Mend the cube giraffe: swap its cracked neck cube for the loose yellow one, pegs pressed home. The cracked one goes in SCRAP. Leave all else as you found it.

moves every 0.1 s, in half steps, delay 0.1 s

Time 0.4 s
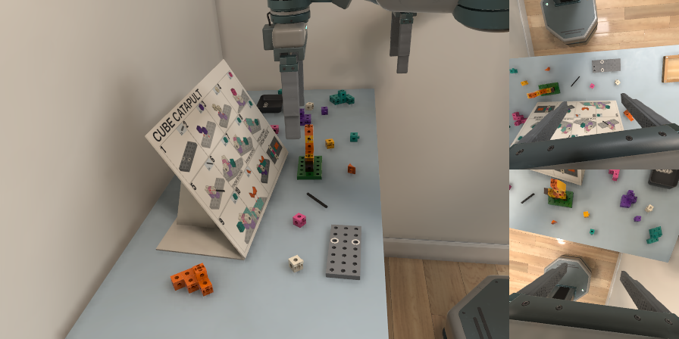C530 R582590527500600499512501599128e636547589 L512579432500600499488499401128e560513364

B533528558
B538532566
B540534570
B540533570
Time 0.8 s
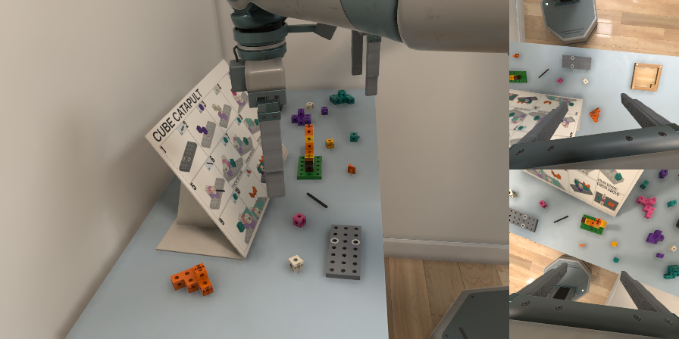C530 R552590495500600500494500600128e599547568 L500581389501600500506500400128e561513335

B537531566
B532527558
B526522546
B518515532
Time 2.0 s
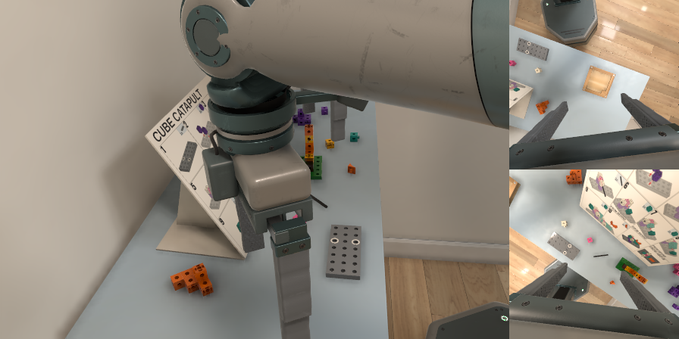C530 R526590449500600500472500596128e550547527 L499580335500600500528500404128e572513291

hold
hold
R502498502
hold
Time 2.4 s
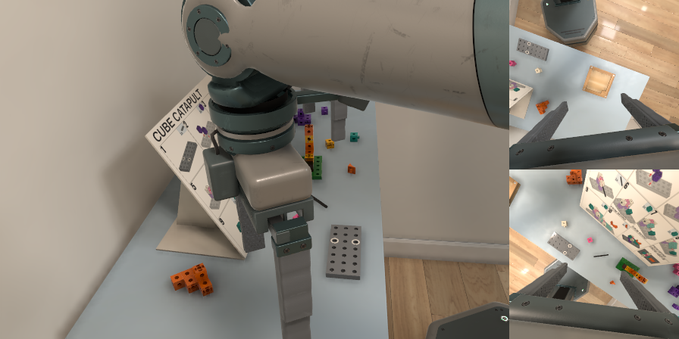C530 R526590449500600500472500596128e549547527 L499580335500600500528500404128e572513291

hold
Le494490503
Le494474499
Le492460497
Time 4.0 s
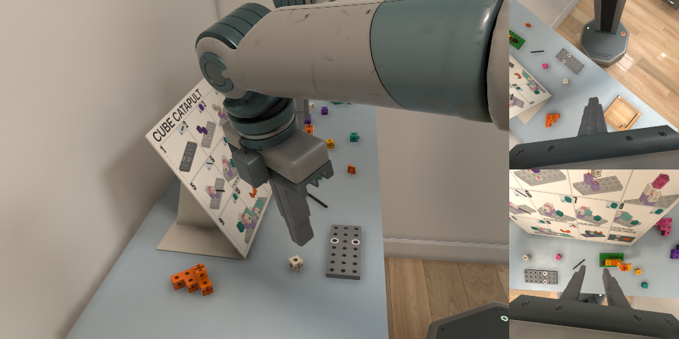C530 R517600477500600500534500594041e560534548 L510590368519597517562501422000e563511303

R504502552500572500500 L544538634522456479500
R515492539502574500500 L542536636524456481500
R520488532502576502500 L542536636524456483500
R521488528500574502500 L542536636526456485500
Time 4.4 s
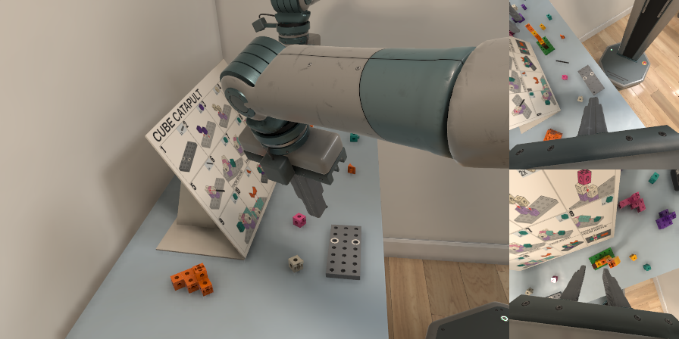C530 R517601486501600500573500569041e566530554 L517597393524590535581501442000e563522310

R521488528500574500500 L539534632527458487500
R522486530500574500500 L535532629527458489500
R521486528500576500500 L533532627527460493500
R519490528500572500500 L533532629530458495500
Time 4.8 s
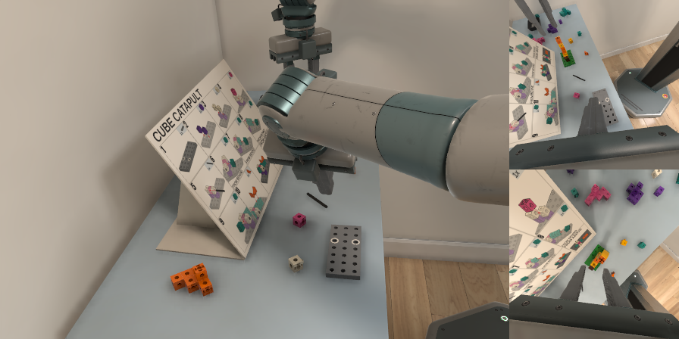C530 R521599492500600500596500529041e571526559 L524604417520581554594500465000e566535316

R519500524500564500500 L533534631530456495500
R516516518500550500500 L533534633530456495500
R512528513500534500500 L533534633530456497500
R507532507500518500500 L531532631530456501500
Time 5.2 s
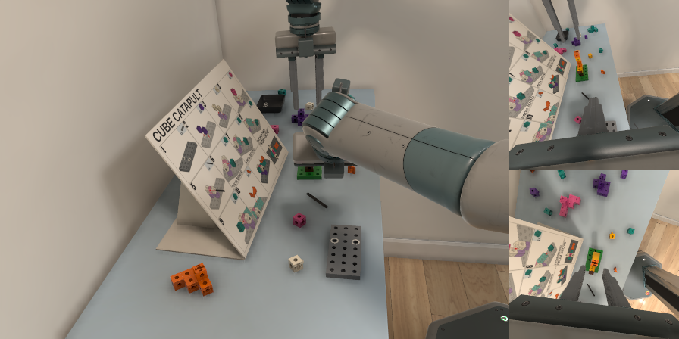C530 R523600496500600500600500491041e575523562 L530611440506570571600500491000e572549322

R504526502 L531532631531456505500
R502514498 L529532630531456507500
R502504498 L529532630531456508500
L526534624529456509500
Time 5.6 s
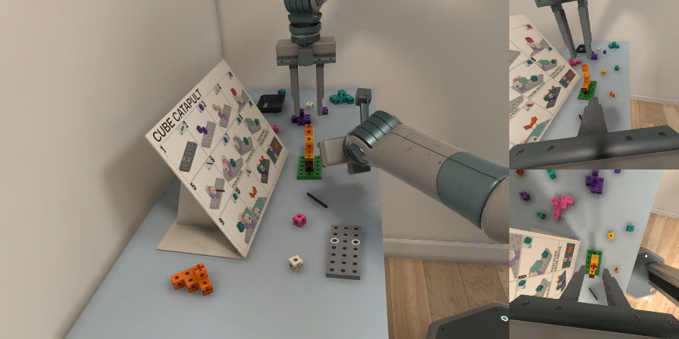C530 R524605497500600500599500486041e576524562 L535617464485556582598500518000e584566333

L521534616525462507500
L505538600519470506500
L493538579511480505500
L486534554
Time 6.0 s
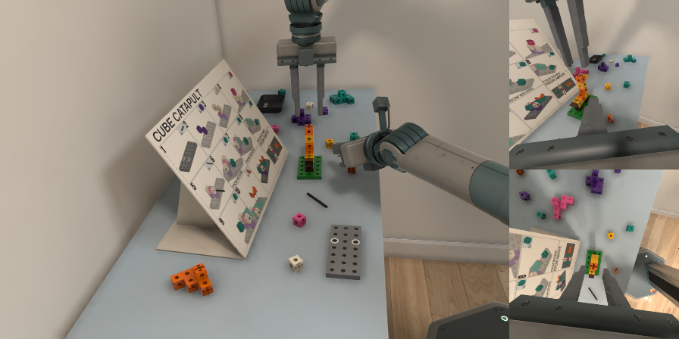C530 R524605497500600500599500486041e576525562 L537623485466542584592499538000e604583354

L485522530
R502498498 L491510511
hold
hold
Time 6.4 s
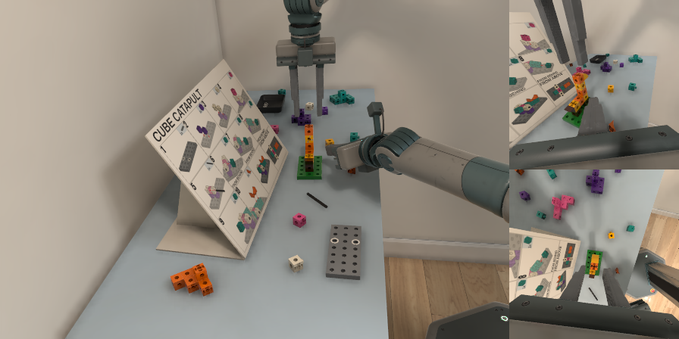C530 R523605497500600500599500486041e576525562 L535627490463541583591499541000e606583364

hold
L502498500
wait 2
R504496498 L504496498
hold
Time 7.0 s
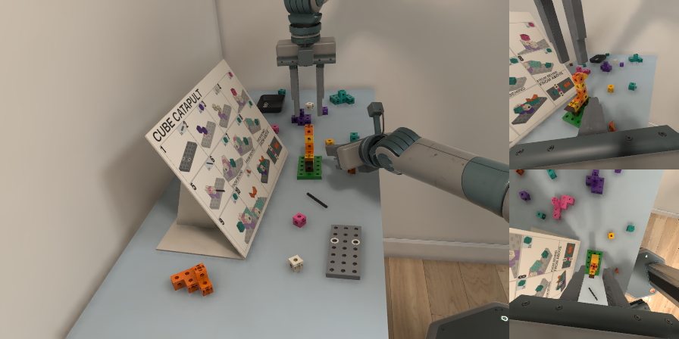C530 R524605497500600500599500486041e576525562 L535627490463541583591500541000e606583364

hold
hold
R502506498 L500500502
R502512496 L496502504
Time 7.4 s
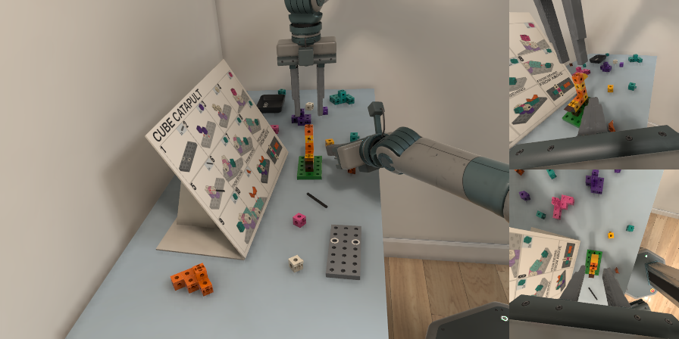C530 R524605496500600500599500486041e576525562 L535627490463541583591500541000e606583364

R502512496 L498502504e480490502
Le475488495
R502500500500500500492 Le475488491
R504512498 L496504504
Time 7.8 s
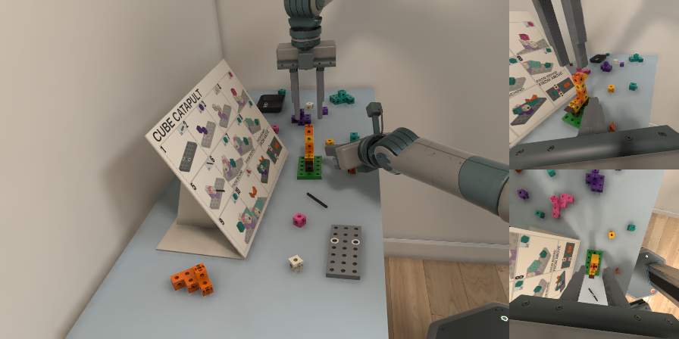C530 R524607496500600500599500486041e576526561 L535628491463541583591500541000e604582364

R504532498 L491512513
R504536498 L490512515
L495508509e471482509
R502504498 Le470482497
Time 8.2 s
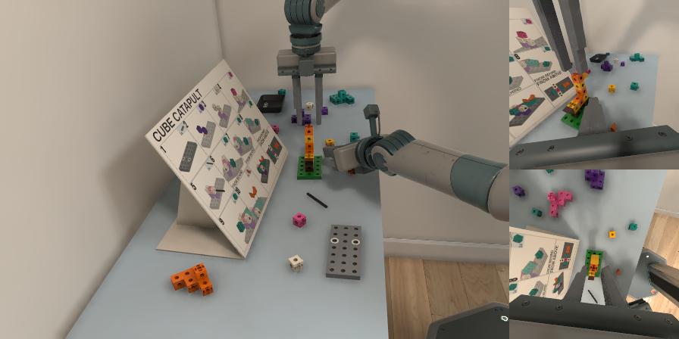C530 R524611496500600500599499486033e576528561 L533630493463541583591500541000e600580366

Le469482493
Le473482495
R502498498500500500493 Le473482497
R502508500 L497502506
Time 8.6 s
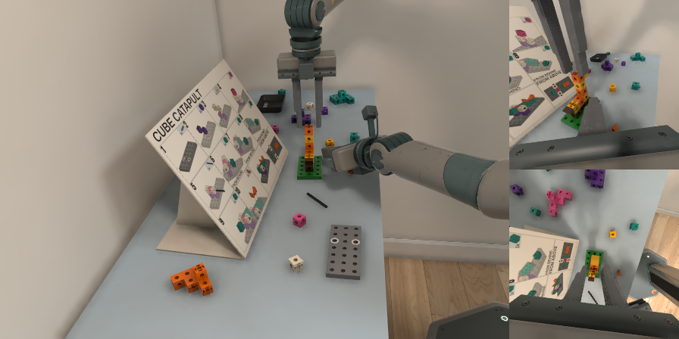C530 R524612496500600500599500486033e576529560 L533630493463541583591500541000e596578365

R502522500 L492510515
R502526500 L490514517
R502520500 L491512513
R502510498 L495506507
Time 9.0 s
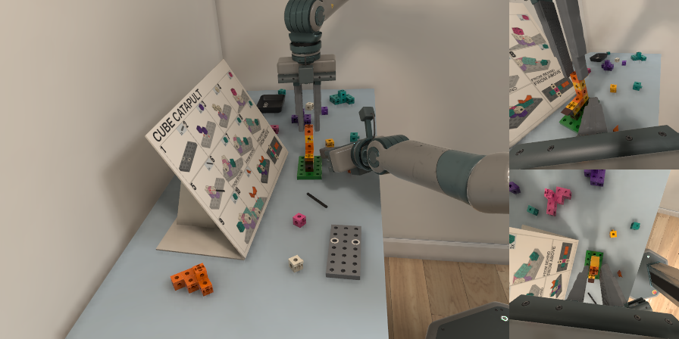C530 R524615496501600500599499486026e577531560 L532632495463541583591500541000e592575367

hold
hold
R502498500502500502492
hold
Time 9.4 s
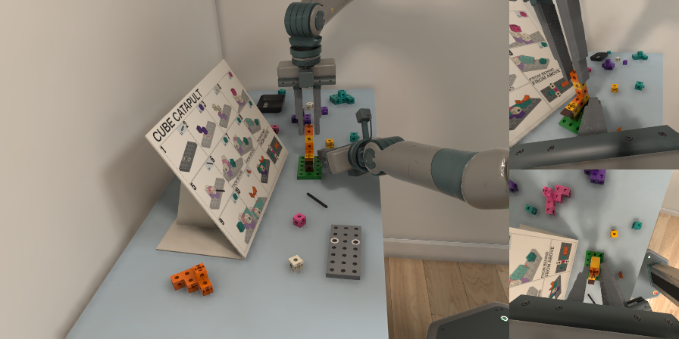C530 R524617496501600500599499486026e577532559 L531633496463541583591500541000e592574369

R502498500500500500500
hold
hold
hold
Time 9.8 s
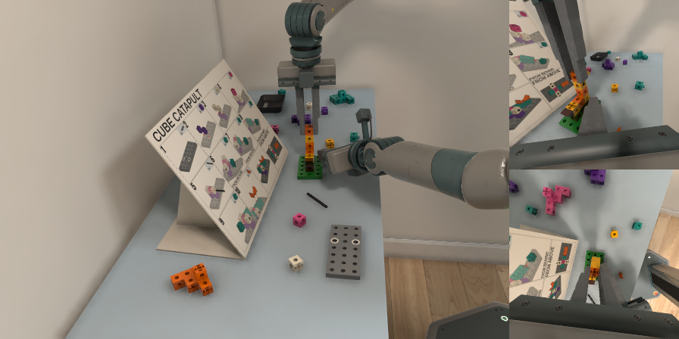C530 R523617496500600500599500486020e577532559 L531633496463541583591500541000e592574369

R504498498500500500493
hold
R504498498500500500490
R502498498500500500490
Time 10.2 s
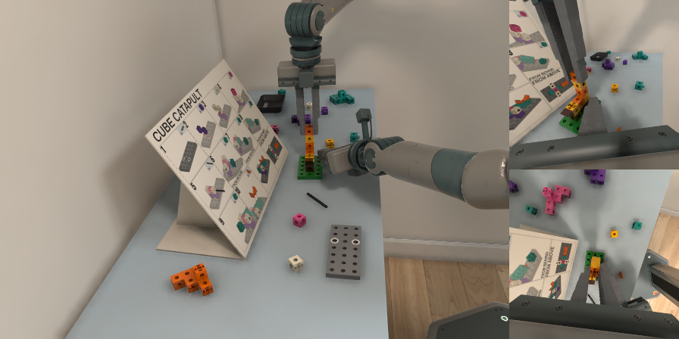C530 R524617496500600500599500486019e577532559 L531633496463541583591500541000e592574369

R502498500500500500490
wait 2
R504496500
R506494499
R510494497
R512494497
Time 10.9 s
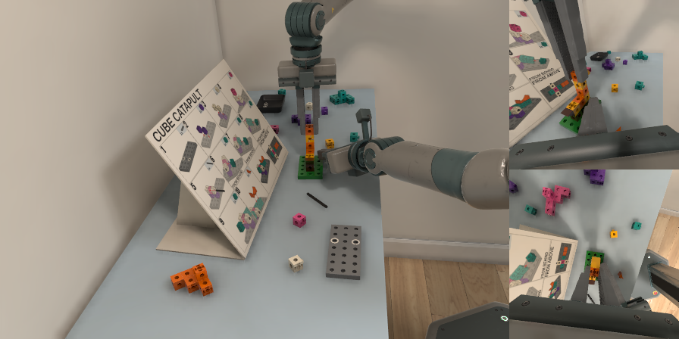C530 R524617496501600500599499486019e577531559 L531633496463541583591500541000e592574369

R514492496
R516490496
R518488498
R522486495
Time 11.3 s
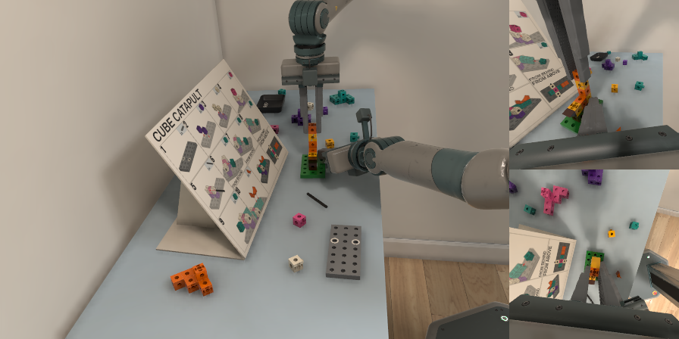C530 R526616496500600500599500486019e577530560 L531633496463541583591500541000e592574369

R524486495
R522488495
R512490499
hold
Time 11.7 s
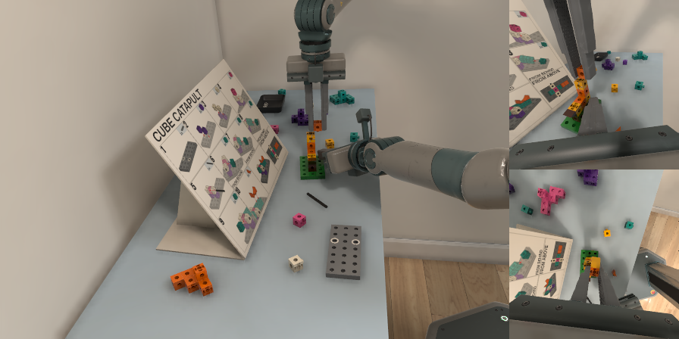C530 R529614495500600500599499486019e578529561 L531633496463541583591500541000e592574369

hold
hold
R500484502
R497472510498496500500
R490464531494490501500
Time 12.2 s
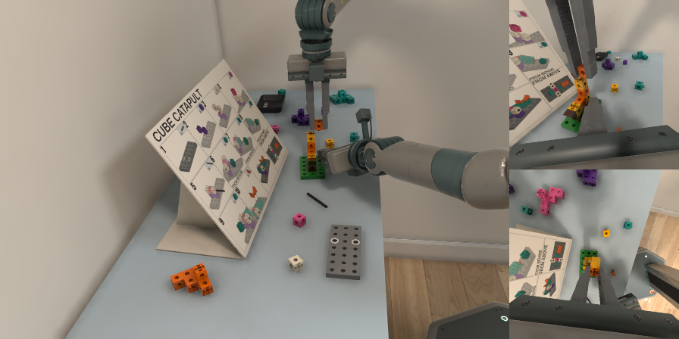C530 R529613495501600500599499486019e578528562 L531633496463541583591500541000e592574369

R484470552488482501500
R478494569484476502500
R474526575482472500500
R474566571482474500500
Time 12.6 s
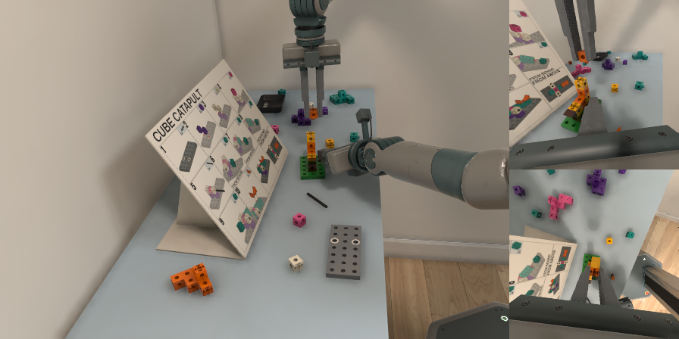C530 R526609503501600494600499496019e580515567 L531633496463541583591500541000e592574369

R477594563484476500500
R482608552488480501500
R489606542492482501500
R495588525496488502500
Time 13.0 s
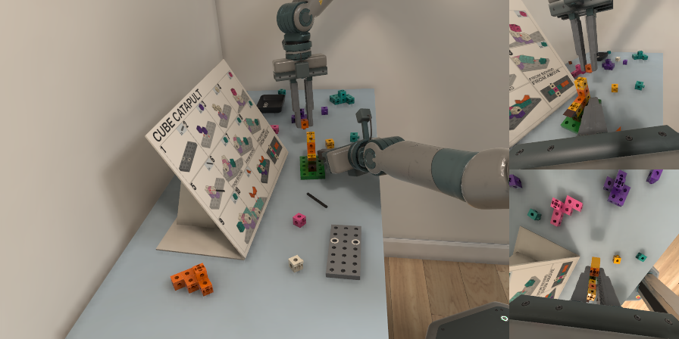C530 R522623515503599483599499511019e582517568 L531633496463541583591500541000e592574369

R499564510498494502500e508558481
R500538502
R502520500
hold
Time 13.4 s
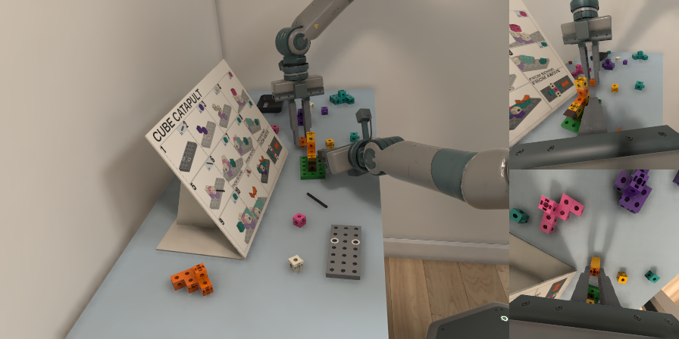C530 R521637519503598481599500517019e584527565 L531633496463541583591500541000e592574369

R504502500500500500519
hold
hold
R502496498
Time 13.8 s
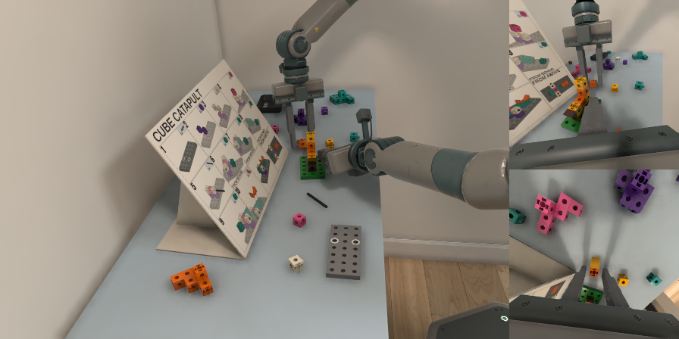C530 R521638519503598481599500517038e584528564 L531633496463541583591500541000e592574369

R502494498
R502482500
R502466502
R502436496504504500500
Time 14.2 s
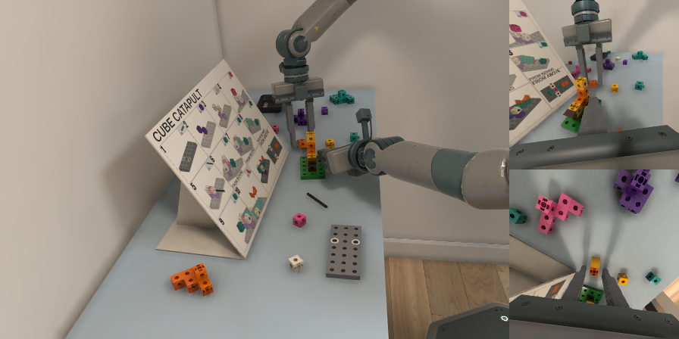C530 R521637519503598481599500517038e584527564 L531633496463541583591500541000e592574369

R502412486506508501500
R504396465510514501500
R508394451512520501500
R511410436514524500500
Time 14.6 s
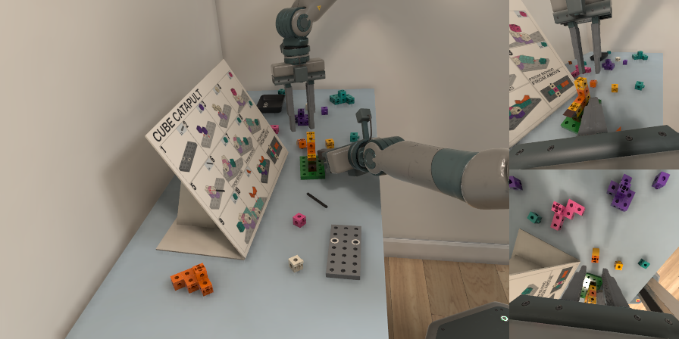C530 R521622516502599485599500511038e583518568 L531633496463541583591500541000e592574369

R512430430514526500500
R514460426516526500500
R512482430516526500500
R509496443512520499500
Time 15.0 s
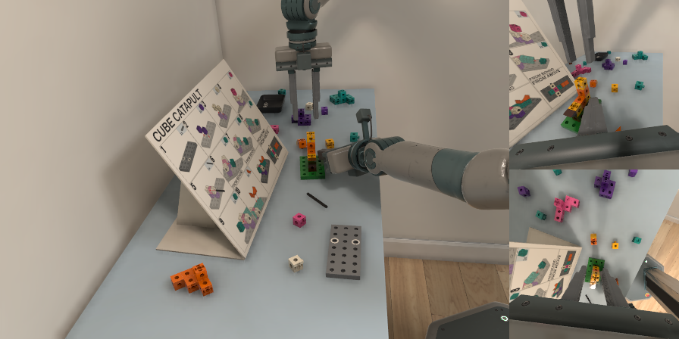C530 R523611503500600495600500495038e580518566 L531633496463541583591500541000e592574369

R507500459508514499500
R505500477
R505500489
hold
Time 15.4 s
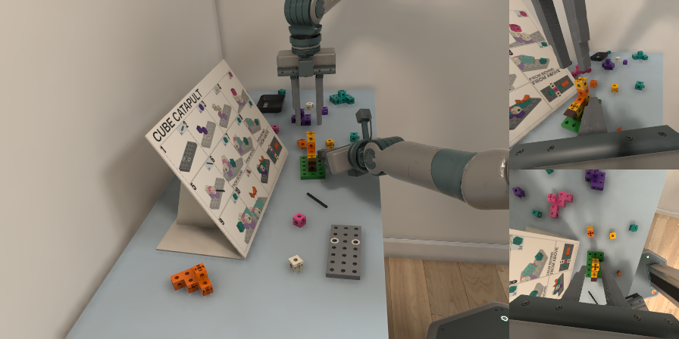C530 R524611497500600500599500486038e577528561 L531633496463541583591500541000e592574369

hold
R504506500500496500500
R506514499500492500496
R508528499500490500500
R508538499500490500493
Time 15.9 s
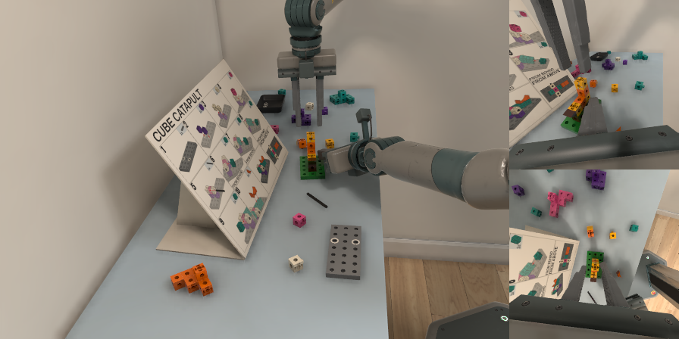C530 R524612497500600500599500489034e577529561 L531633496463541583591500541000e592574369

R506542499
R504538500
R502528500
R502516500
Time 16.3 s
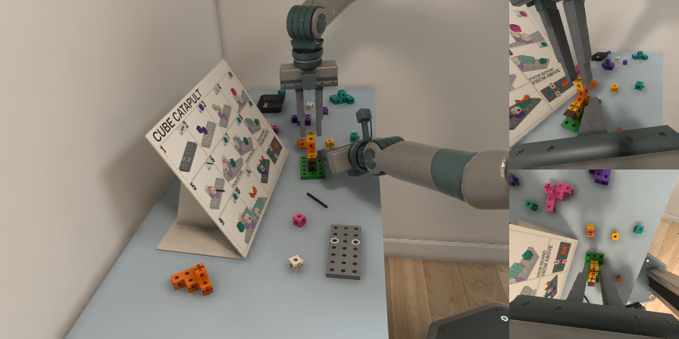C530 R525619497501600500600499493027e578532560 L531633496463541583591500541000e592574369

R502506498
hold
hold
R502498500
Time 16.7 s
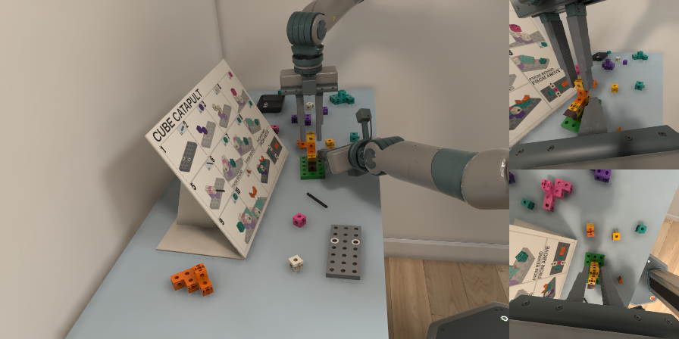C530 R525622497501600500600499493027e578533559 L531633496463541583591500541000e592574369

R502498500500498500492
hold
hold
R502496500500500502497
hold
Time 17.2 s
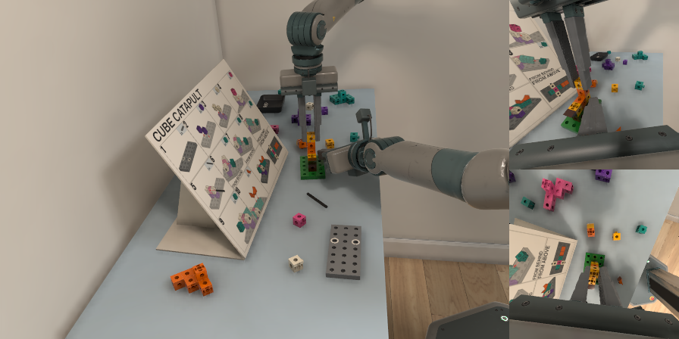C530 R524622497501600500600499494020e578533559 L531633496463541583591500541000e592574369

hold
R502498498500500500496
R502498498500500500504
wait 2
R504498498500500500490
hold
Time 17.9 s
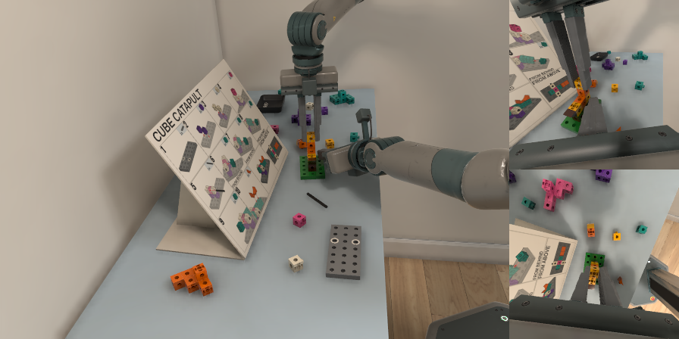C530 R524622497500600500600500494019e578533559 L531633496463541583591500541000e592574369

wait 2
R502494500
hold
R502492500502506500500
R504494498500510500500
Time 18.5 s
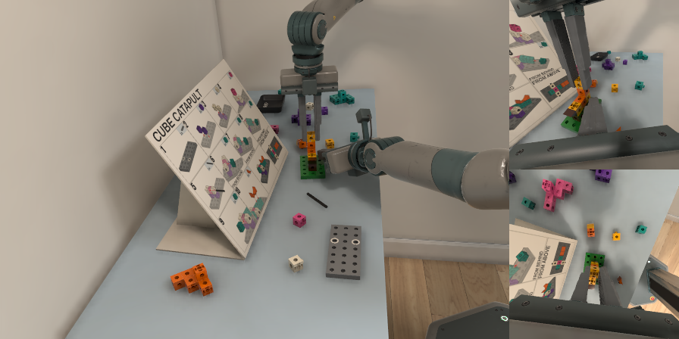C530 R525622497500600500600500494019e578533559 L531633496463541583591500541000e592574369

R507494495500512500500
R511494495500510500500
R516490496
R518488496
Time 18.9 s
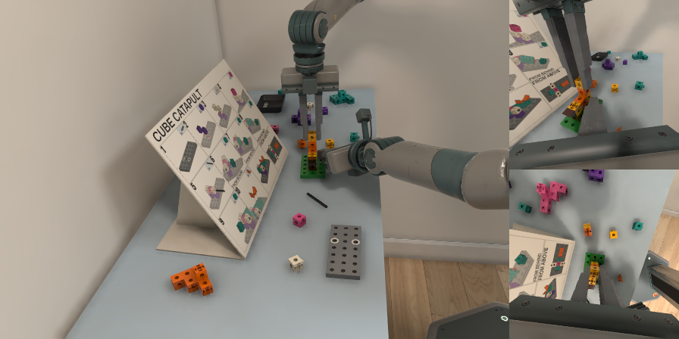C530 R525621496500600500599500487019e578533559 L531633496463541583591500541000e592574369

R520488496
R522488495
R522488497
R516488498
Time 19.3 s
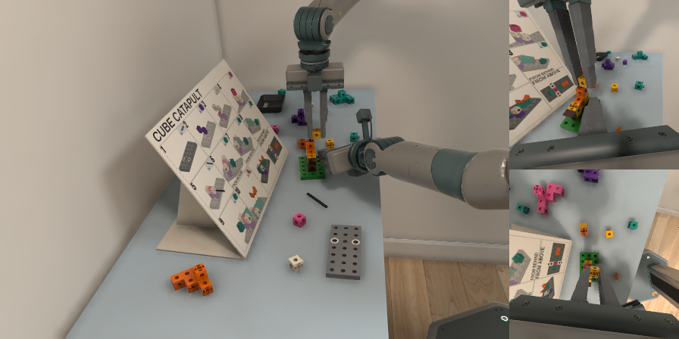C530 R528619496500600500599500486019e579532560 L531633496463541583591500541000e592574369

hold
hold
hold
hold
R502484502 L505494493
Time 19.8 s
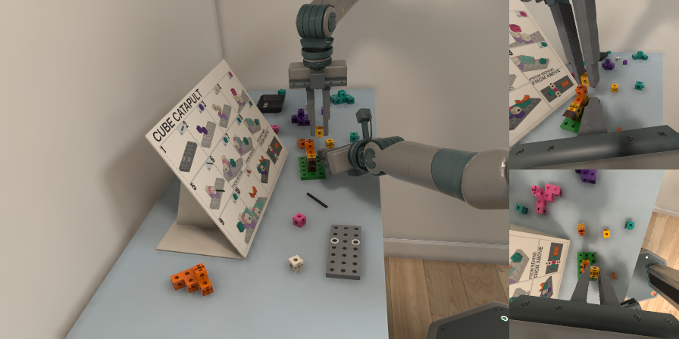C530 R530618496501600500599499487019e579530561 L531633496463541583591500541000e592574369

R501470508498502502500 L508488485
R496460533492508503500 L515480472
R493464561488516503500 L518472462
R486478590483522506500 L519466454
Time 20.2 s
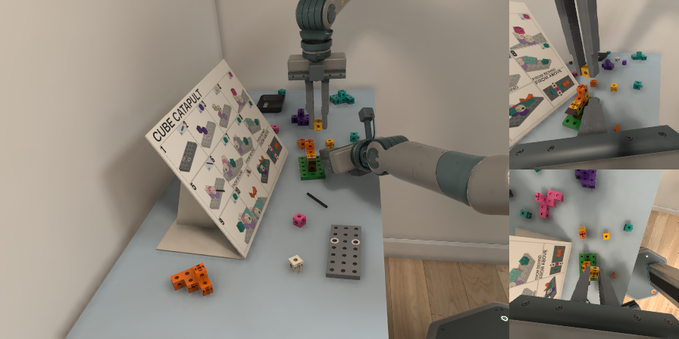C530 R529614499499600498599500484019e580526564 L532631493463542583591500541000e593576366

R482494609479526508500 L516460446500498502540e534524442
R478504621475528509500 L508452429502494502540e553532437
R476506626475528509500 L503446417502492500540e567536438
R476506622477528509500 L495452424502492500511e553526450
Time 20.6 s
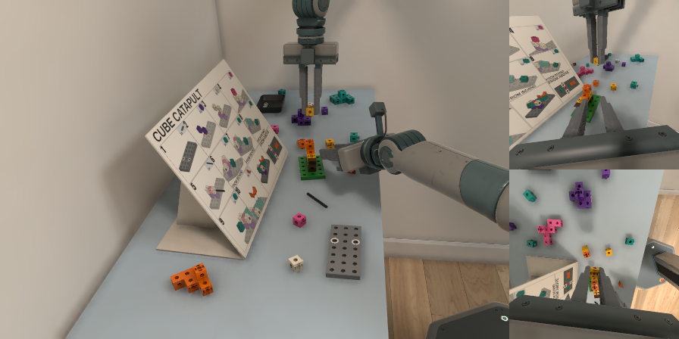C530 R526613519495599484595500468019e584500572 L534624483461541582590500543040e599580355

R475504616479526510500 L495462442500494500500e532514464
R471506618483528510500e504470502 L496476464500496502500e516506478
R466508625489532505500 Le505502489
R461510629496538500500
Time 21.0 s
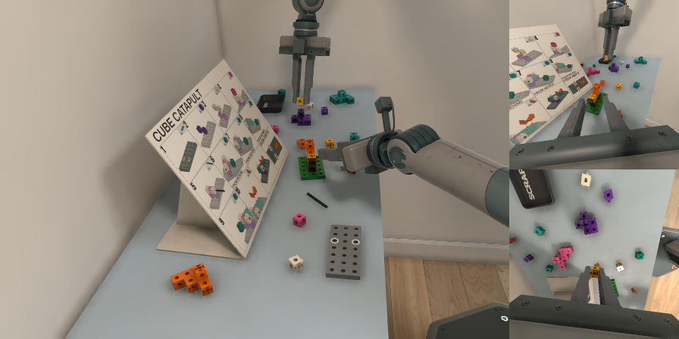C530 R521615541486596474588500453019e583484572 L533618473458541581589500546041e606583347

R459512630505542493500
R455512630513546490500
R453514630518546486500
R453514630518546484500
